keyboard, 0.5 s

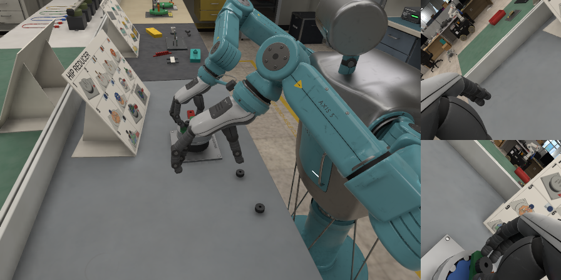R -51 460 729, 0 100 1, -98 1 -19, 26, tips 15 27 125, 24 67 125, 6 67 125. L 9 349 417, -1 100 0, 99 1 17, 96, tips 15 12 123, 21 -106 124, 4 -106 125. Base. Camera 1409, 2 58 81, 100 -3 0

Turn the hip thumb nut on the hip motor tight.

R> q51
